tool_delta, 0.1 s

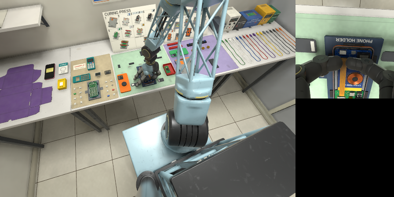R 19 804 584, 1 100 -1, -96 0 -27, 5, tips 0 -16 158, 30 111 168, 0 12 160, -30 111 167. Base. Camera 831, 0 89 46, 100 0 0

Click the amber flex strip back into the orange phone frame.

R500500504500500500495t500502499i500505495m500497498r500500500 B500500500
